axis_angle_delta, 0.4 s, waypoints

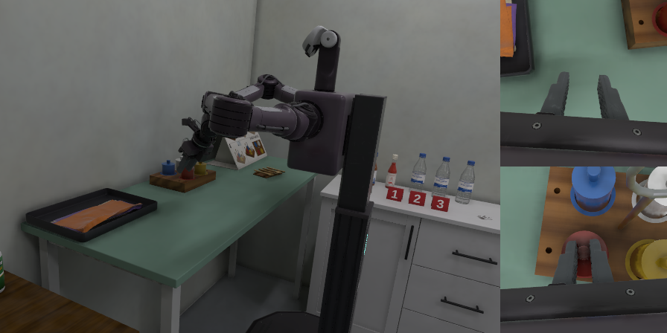R 568 50 100, 54 9 -84, 18 -98 0, 14. L 459 239 140, 53 -12 -84, -21 -98 0, 33. Base. Camera -240 1307 489, 38 -89 -25, -91 -41 8

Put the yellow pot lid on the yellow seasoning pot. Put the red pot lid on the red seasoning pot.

right position: 0.0 0.0 -0.4; gripper: 0.0
left position: 0.0 0.0 0.0
base: 0.0 0.0 0.0
